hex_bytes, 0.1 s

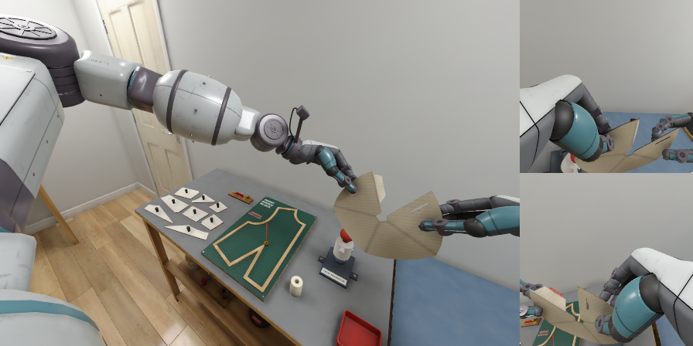R 355 267 286, -63 58 52, 70 13 70, 23, tips 21 36 153, 30 79 154, 6 80 154. L 236 251 401, 59 54 -60, -65 -13 -75, 0, tips 20 -47 153, 26 -63 154, 6 -65 153. Base. Camera 650, 0 48 88, 100 0 0

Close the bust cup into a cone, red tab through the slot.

7FE805807800800800D9B80181B8008007E08008007E1800800800800800800800FF6800800800800800800800800800800800800
